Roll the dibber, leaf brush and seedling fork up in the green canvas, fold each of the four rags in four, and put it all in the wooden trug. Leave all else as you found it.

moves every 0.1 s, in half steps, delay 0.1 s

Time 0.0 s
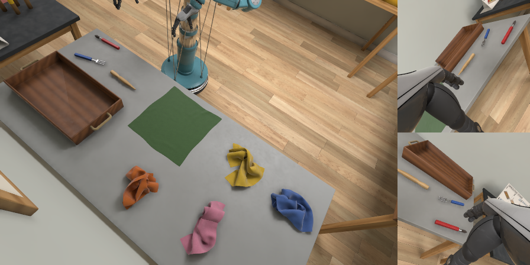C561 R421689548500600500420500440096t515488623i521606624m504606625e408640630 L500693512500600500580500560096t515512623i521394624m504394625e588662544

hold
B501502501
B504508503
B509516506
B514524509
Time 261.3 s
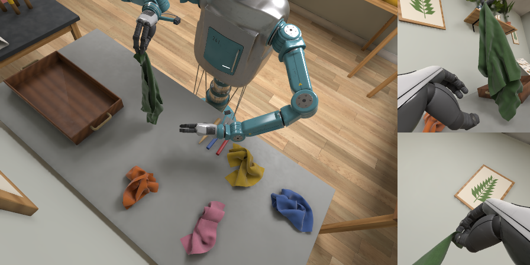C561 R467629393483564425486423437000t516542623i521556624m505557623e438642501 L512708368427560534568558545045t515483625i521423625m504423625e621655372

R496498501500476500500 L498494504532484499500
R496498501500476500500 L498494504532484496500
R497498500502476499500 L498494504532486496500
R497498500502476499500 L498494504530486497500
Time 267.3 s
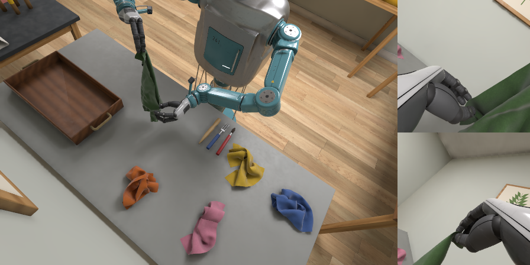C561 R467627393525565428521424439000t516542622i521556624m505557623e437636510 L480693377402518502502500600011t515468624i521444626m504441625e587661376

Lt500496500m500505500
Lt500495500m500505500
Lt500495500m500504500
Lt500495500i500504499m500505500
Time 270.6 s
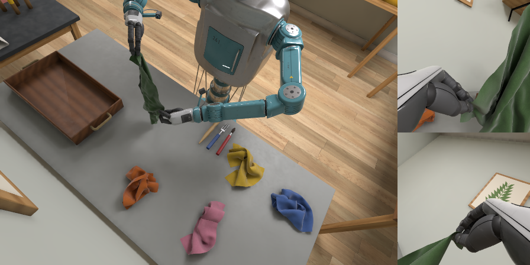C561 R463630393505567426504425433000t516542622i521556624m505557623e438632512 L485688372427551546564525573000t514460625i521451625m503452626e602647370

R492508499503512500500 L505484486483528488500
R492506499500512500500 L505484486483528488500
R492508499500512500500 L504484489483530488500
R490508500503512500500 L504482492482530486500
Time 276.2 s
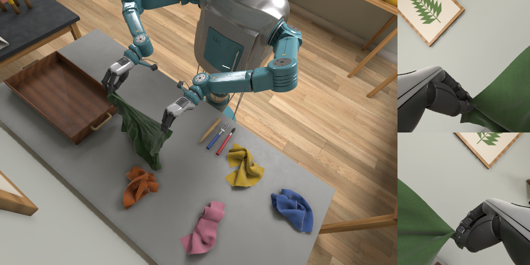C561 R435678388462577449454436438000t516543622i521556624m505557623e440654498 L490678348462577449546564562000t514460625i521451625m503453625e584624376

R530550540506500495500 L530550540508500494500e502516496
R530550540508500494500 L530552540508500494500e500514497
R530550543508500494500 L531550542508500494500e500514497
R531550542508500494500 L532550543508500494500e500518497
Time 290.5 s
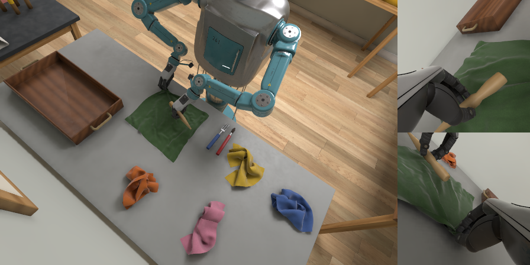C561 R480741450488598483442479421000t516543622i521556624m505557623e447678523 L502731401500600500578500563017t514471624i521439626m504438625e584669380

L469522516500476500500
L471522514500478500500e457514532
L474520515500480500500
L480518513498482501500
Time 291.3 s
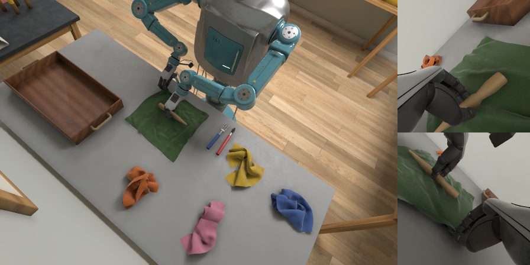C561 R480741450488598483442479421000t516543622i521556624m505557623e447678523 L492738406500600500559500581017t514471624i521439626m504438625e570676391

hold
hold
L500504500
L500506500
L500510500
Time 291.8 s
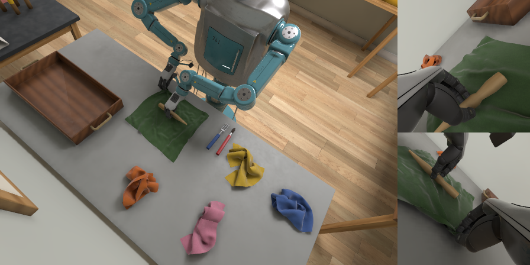C561 R480741450488598483442479421000t516543622i521556624m505557623e447678523 L492738406500600500559500581017t514471624i521439626m504438625e570676391

L500510500
L500510500
L500508500
L500508500
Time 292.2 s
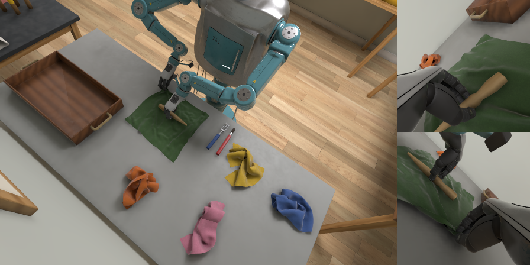C561 R480741450488598483442479421000t516543622i521556624m505557623e447678523 L492740406500600500559500581017t514471624i521439626m504438625e570677392

L500506500
hold
hold
hold
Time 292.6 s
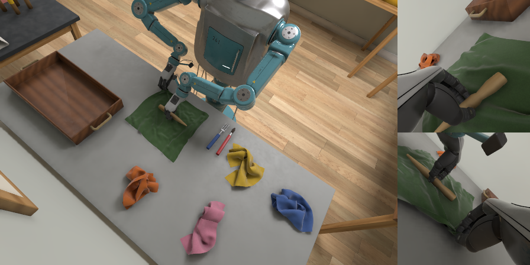C561 R480741450488598483442479421000t516543622i521556624m505557623e447678523 L492742406500600500559500581017t514471624i521439626m504438625e570678392

Lt501494498i500504498m500502499
Lt501500500i500501500m500501500
Lt500501500i500499500m500499500
Lt500501500i500498500m500498500
Lt500502500i500498500m500497500
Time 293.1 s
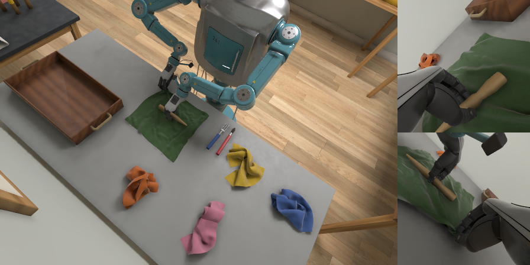C561 R480741450488598483442479421000t516543622i521556624m505557623e447678523 L492742406500600500559500581020t515473624i521438626m504437625e570678392

Lt500502500i500497500m500497500
Lt500507500i500491500m500491500
Lt500505500
hold
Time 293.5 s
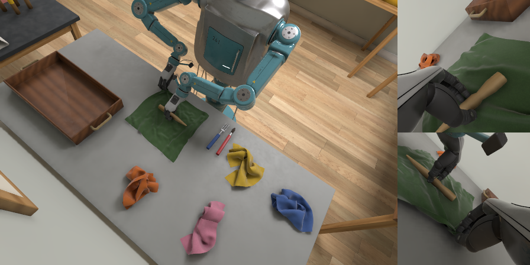C561 R480741450488598483442479421000t516543622i521556624m505557623e447678523 L492741406500600500559500581030t515477624i521432626m504431625e570678392

hold
hold
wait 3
L500474500
R498502501 L502450499t501497500i500503500m500503500
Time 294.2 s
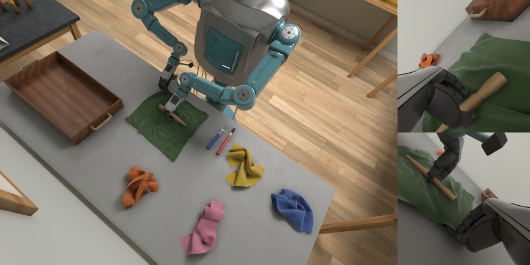C561 R480741450488598483442479421000t516543622i521556624m505557623e447678523 L492742406500600500559500581036t515479624i521428625m504427625e570678392

L502444496i500502500m501501500
R500502503 L505456496500504500500t501492499i500505499m501502499e502474483
L506470495500512500500t500499500i500501500m500501500
R500502503502500499500 L510484493499522498500t500495499i500504499m500502499
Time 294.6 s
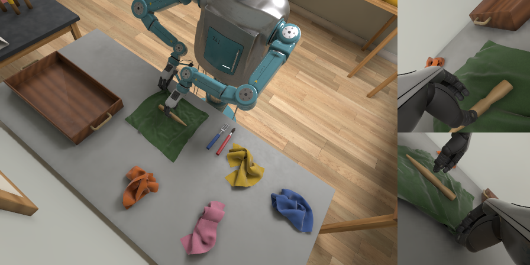C561 R480741450488598483442479421000t516543622i521556624m505557623e447678523 L493732406500600500560500580031t515476624i521430625m504429625e571673389

L516492491500526500500t500502501i500499501m500501501
R498500501 L520492487500528500500i500499500
R500500503 L526492485500530500500
R500500503502500499500 L531492482500532500500
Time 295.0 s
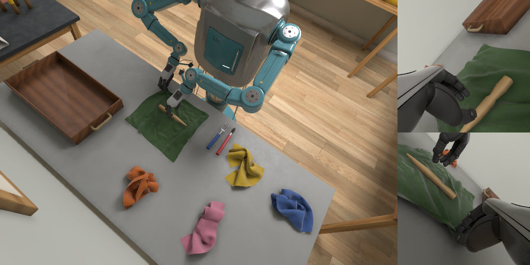C561 R480741451488598483442480421000t516543622i521556624m505557623e447677524 L496729404500600500573501569028t515474624i521431625m504430625e577670384

R500500503 L537494480502534499500
R498500501 L542492476502534499500e562472466
L548492474500534500500e566468468
R498500504502500499500 L552494473500536500500
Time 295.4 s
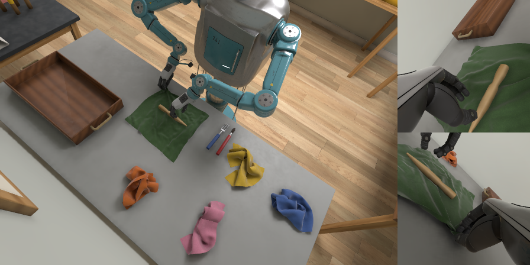C561 R480741451489598484442480421000t516543622i521556624m505557623e447677524 L503727400500600500587500549030t515475625i521431625m504430626e588666377

R498500504 L556496471502536499500
L559496468502536499500
R500502503 L562496469500536500500
R500502503503500500500 L562496469500538500500
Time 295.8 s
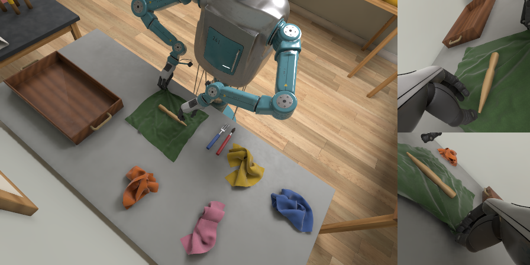C561 R480742452489598485442481421000t516543622i521556624m505557623e446677525 L515726394500600500597500525030t515475625i521431625m504430626e604660372

R500500503 L560498470502538499500e560454493
R498500501502500499500 L557500470502536499500e549452496
R498500504 L554500472502534499500
L552500476499534498500
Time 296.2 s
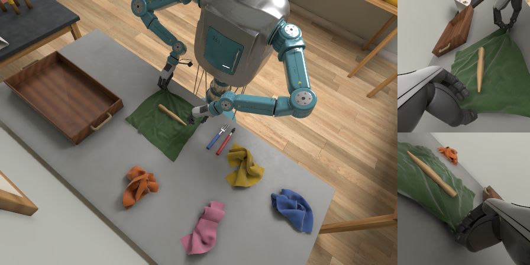C561 R480742452489598486442482420000t516543622i521556624m505557623e446676525 L527726388500600500600500499030t515475625i521431625m504430626e617651371

R500500503 L548500477499534498500
R500502503 L546504478500534500500
R500502503 L543508480500532500500
R498502504 L542512483500530500500
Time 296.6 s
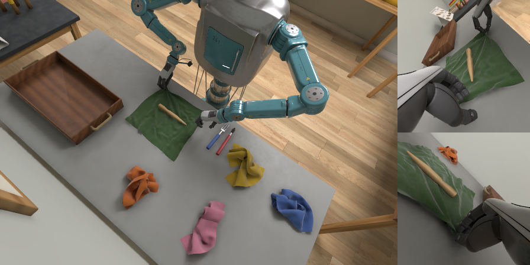C561 R479742453490598486442483420000t516543622i521556624m505557623e446676526 L537726383500600500597500475030t515475625i521431625m504430626e624645371

L539514486502528499500
R500502503 L536514485502528499500
L533516488500526500500
R500502503 L532516489500524500500
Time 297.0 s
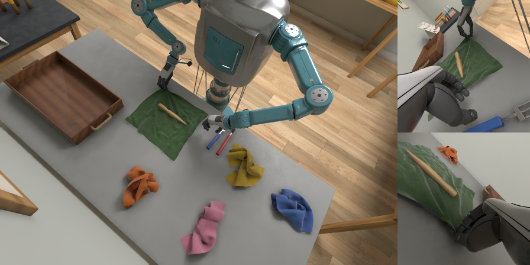C561 R479742453490598486442483420000t516543622i521556624m505557623e446676526 L546728380500600500590500456030t515475625i521431625m504430626e630649373

L530514490500522500500
R500500503 L526512491499518498500
L516508495499510498500
L506502498500504500500
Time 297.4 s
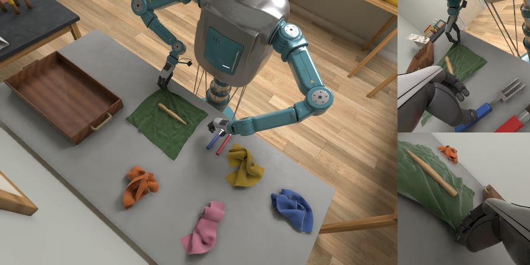C561 R479742454490598486442483420000t516543622i521556624m505557623e446676526 L552731377500600500582500442030t515475625i521431625m504430626e632651374

hold
hold
L500526500499502498500e488506497
L500548500e479516496
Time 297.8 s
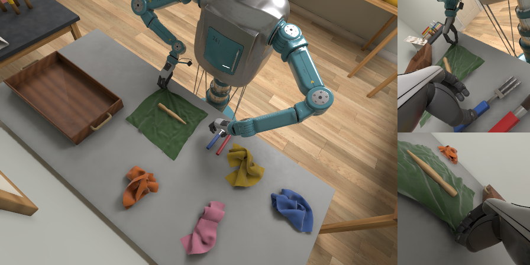C561 R479742454490598486442483420000t516543622i521556624m505557623e446676527 L553732377500600500581500441030t515475625i521431625m504430626e632652374

L500552500
L500542500500502500500
L500528500
L500516500
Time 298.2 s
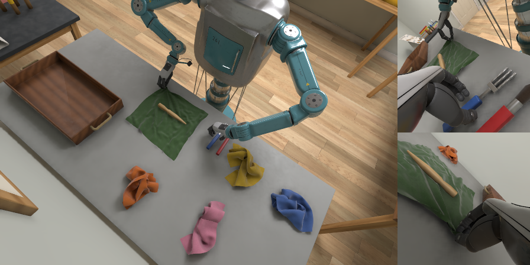C561 R479742454490598486442483420000t516543622i521556624m505557623e446676527 L553741377501600500580499440030t515475625i521431625m504430626e629656373

hold
hold
hold
Lt500494500i500504501m500506500
hold
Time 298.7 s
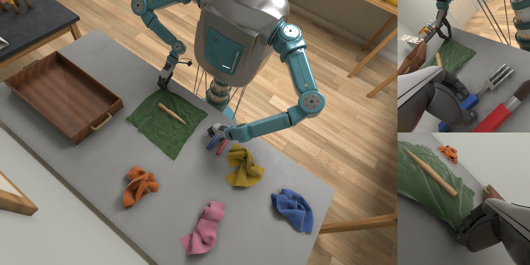C561 R479742454490598486442483420000t516543622i521556624m505557623e446676527 L553743377500600500580499439030t515475625i521431625m504431626e628657374

Lt500494500i500505500m500506500
Lt500495499i500507499m500506499
Lt500495500i500507500m500506500
Lt500495500i500506500m500503500
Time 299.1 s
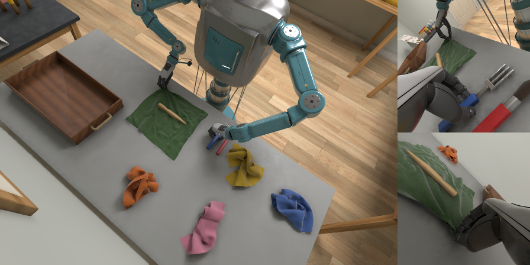C561 R479742454490598486442483420000t516543622i521556624m505557623e446676527 L553743377500600500580499439016t516469625i521437625m504438626e628657374

Lt500497499i500501499m500501499
Lt500491497i500504498m500502498
Lt501485494i499508496m500504497
Lt501484495i499510497m500505498
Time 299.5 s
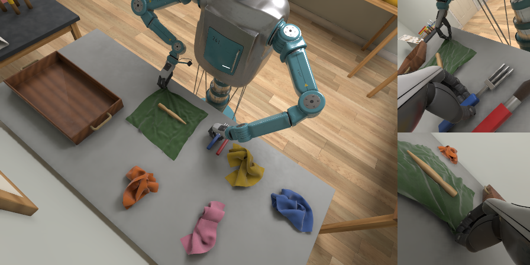C561 R479742454490598486442483420000t516543622i521556624m505557623e446676527 L553743377500600500580499439014t516468624i521438625m504439625e628657374

Lt501485495m500506498
Li500510497
hold
hold
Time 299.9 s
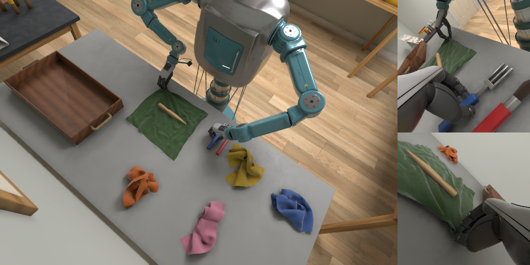C561 R479742454490598486442483420000t516543622i521556624m505557623e446676527 L553743377500600500580499439013t516467624i521439625m504439625e628657374

L498476501
L497452502
L492448503500496500500
L492458506500494500500
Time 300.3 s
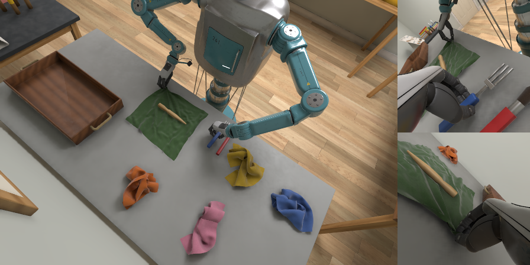C561 R479742454490598486442483420000t516543622i521556624m505557623e446676527 L552737377500600499580499440013t516467624i521439625m504439625e630655373

L490474507500486500500
L487486510500478500500e504484499
L483492510500474500500e498482497
L480492513500472500500e495480496
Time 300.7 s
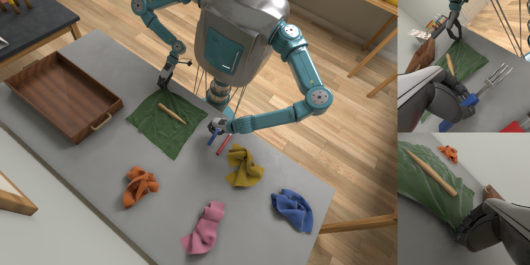C561 R479742454489598486442483420000t516543622i521556624m505557623e446676527 L550732379501600499586499450013t516467624i521439625m504439625e631651373

L476492515500470500500e492482496
L475490516500468500500e486482495
L472492519501466502500e480480493
L467494522501464502500e475490494
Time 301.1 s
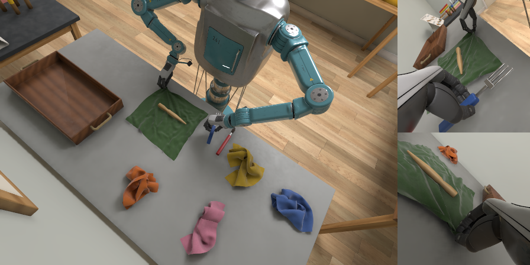C561 R479742454490598486442483420000t516543622i521556624m505557623e446676527 L545730382501600499595499470013t516467624i521439625m504439625e629647372

L465494526500464500500e479508496
L462494526500464500500e482526499
L459494526501462502500
L456494528501462502500
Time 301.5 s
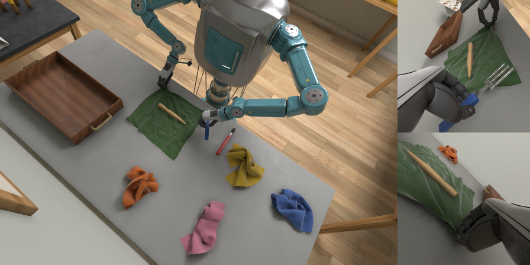C561 R479742454489598486442483420000t516543622i521556624m505557623e446676527 L537729387501600500600499495013t516467624i521439625m504439625e625648371

L454496529498462501500
L453496528498462501500
L453496530500462500500
L454498532500462500500
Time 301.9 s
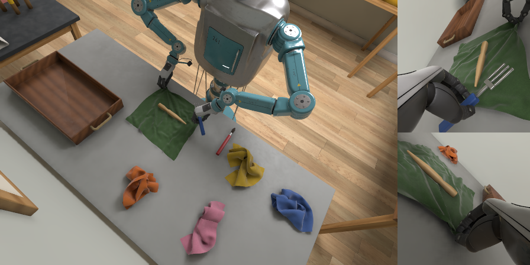C561 R479742454490598486442483420000t516543622i521556624m505557623e446676527 L528729393501600500598499522013t516467624i521439625m504439625e618657372

L456498531498464501500
L457498530500466503500e433528510
L458498531501466502500
L460500530500468500500
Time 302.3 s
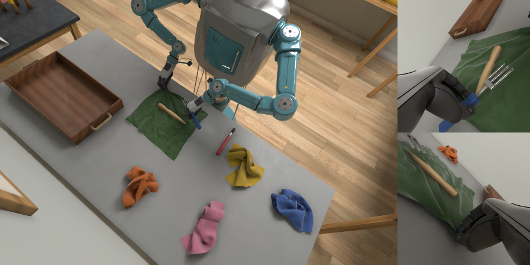C561 R479742454490598486442483420000t516543622i521556624m505557623e446676527 L519728399500600500589500546013t516467624i521439625m504439625e605664373

L462504529500468500500
L463508528500470500500
L465514526500472500500
L465520526497474500500
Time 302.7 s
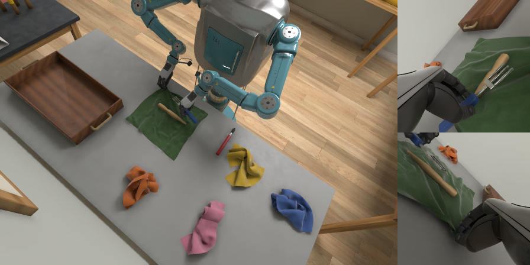C561 R479742454489598486442483420000t516543622i521556624m505557623e446676527 L511729405500600501576500565013t516467624i521439625m504439625e591670378

L466522525497476500500
L468522524500478500500e451520534
L471520522500480500500e457516532
L474518519500482500500e463514530
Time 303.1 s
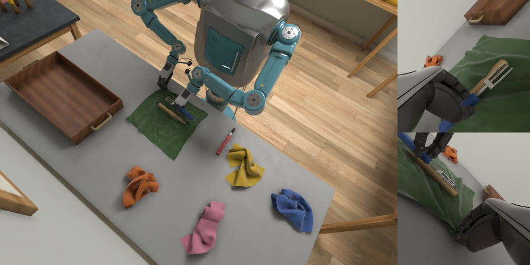C561 R479742454489598486442483420000t516543622i521556624m505557623e446676527 L504734410500600500564500577013t516467624i521439625m504439625e580676385

L484510512500488500500
hold
R500500500 L500500500
hold
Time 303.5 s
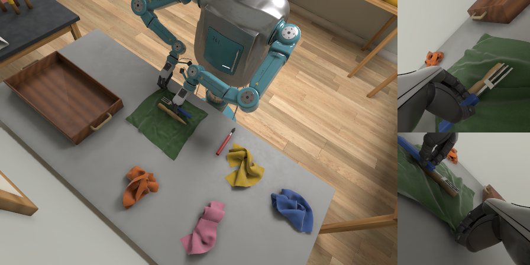C561 R479742454490598486442483420000t516543622i521556624m505557623e446676527 L501736412500600500558500581013t516467624i521439625m504439625e574678389

hold
L503508500500504500500
L504516502500506500500
L505520504498506501500
L507520502498506501500
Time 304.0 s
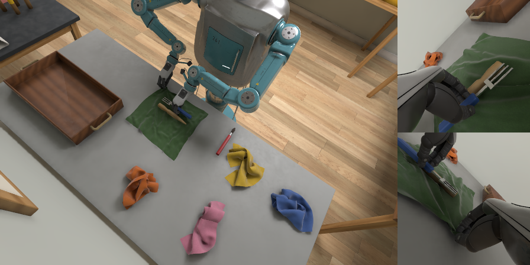C561 R479742454490598486442483420000t516543622i521556624m505557623e446676527 L501737413500600500560500580013t516467624i521439625m504439625e575679389

L504514502
hold
L500500500
hold
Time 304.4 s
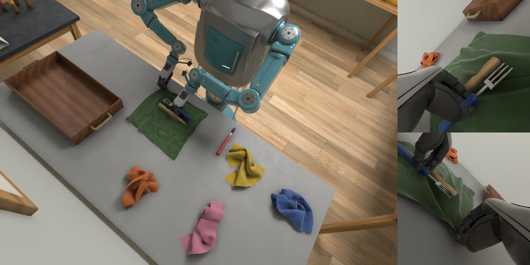C561 R479742454490598486442483420000t516543622i521556624m505557623e446676527 L502740413500600500562500578013t516467624i521439625m504439625e576680389

hold
L500500500i499511496m500507497
L500504500
L500506500
L500508500
L500508500
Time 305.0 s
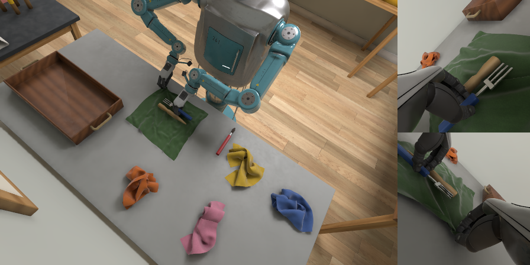C561 R479742454490598486442483420000t516543622i521556624m505557623e446676527 L502741413500600500562501578013t515467624i521439625m504439625e576680389

L500500500
hold
hold
hold
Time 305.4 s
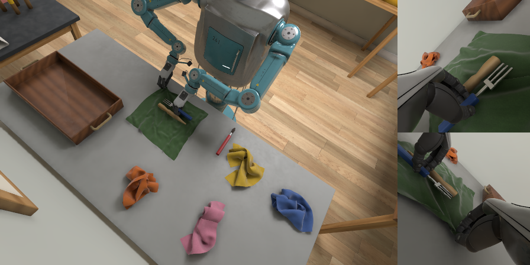C561 R479742454490598486442483420000t516543622i521556624m505557623e446676527 L502741413500600499562501578013t516467624i521439625m504440625e576680390

hold
hold
Lt501487496i500509497m501505498
Lt500494499i500504499m500502500
Lt500501500i500499500m499500500
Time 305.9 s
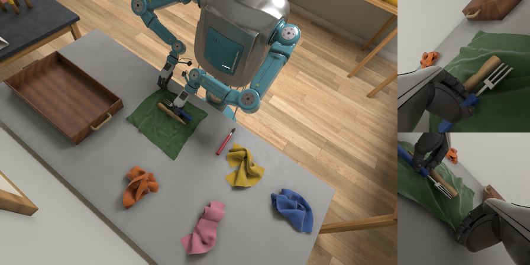C561 R479742454490598486442483420000t516543622i521556624m505557623e446676527 L502741413500600500562501578013t516467624i521439625m504440625e576680390

Lt500501500m500499500
Lt500501500i500498500m500498500
Lt500501500i500498500m500497500
hold
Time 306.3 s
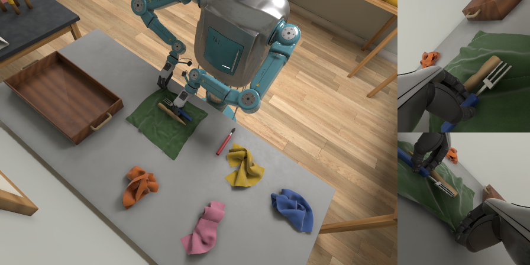C561 R479742454490598486442483420000t516543622i521556624m505557623e446676527 L502741413500600500562501578017t515470625i521437625m504438625e576680390

hold
hold
hold
L501476502
L501452502t500502500i500499500m500499500
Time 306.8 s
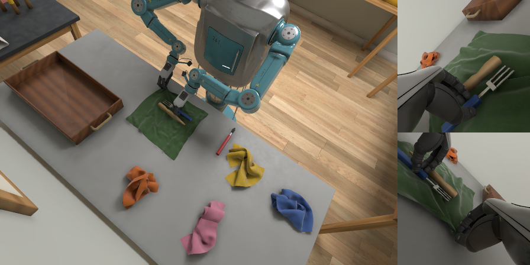C561 R479742454490598486442483420000t516543622i521556624m505557623e446676527 L502741413500600500562501578019t515470625i521436625m503436625e576680390

L503450500500504500500t500505500i500495500m500495500
L504464499502508499500m501495500
L508476497500516500500i500496500
L510484493500522500500
